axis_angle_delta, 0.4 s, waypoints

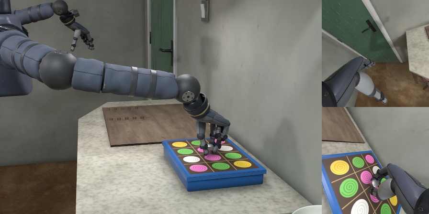R 603 -527 59, 5 -2 -100, 91 41 4, 14, tips 15 30 124, 24 61 126, 6 57 125, -10 43 56, -22 42 51. L 380 479 265, 0 0 -100, -88 -48 0, 96, tips 15 12 123, 21 -106 124, 4 -106 125, -13 -107 122, -28 -104 102. Base. Camera 148 -1454 436, 31 92 -24, 95 -32 0

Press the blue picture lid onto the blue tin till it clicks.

right position: 0.0 0.0 0.0; rotation: -0.33 -0.38 0.87 0.1; gripper: 4.9; thumb: 0.0 -1.9 0.0; index: 0.0 1.9 -0.1; middle: 0.0 2.2 0.0; ring: 0.0 -0.1 0.4; little: 0.0 -0.1 0.3
left position: 0.0 0.0 0.0
